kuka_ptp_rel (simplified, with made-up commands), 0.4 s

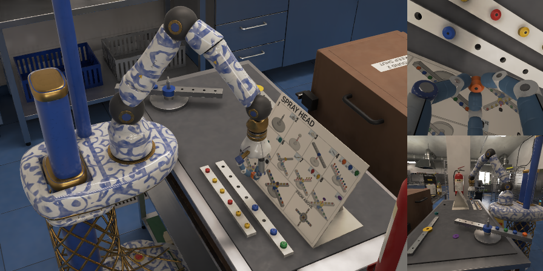R joints 21 26 -26 113 16 44 -143, 372 -280 108, 0 -1 -100, 5 100 -1, 16, tips 0 -14 147, 14 9 146, -15 9 147. Torso joints 578. Base. Camera -294 -1322 1206, 34 72 -61, 90 -43 0

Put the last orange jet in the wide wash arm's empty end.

PTP_REL {A1 -14.12, A2 -6.40, A3 -0.74, A4 6.85, A5 -3.23, A6 -1.29, A7 9.89}
GRIP(1.5)
SET_thumb({thumb_x 0.0, thumb_y 1.0, thumb_z 0.1})
SET_middle({middle_x 0.9, middle_y -0.2, middle_z -0.9})
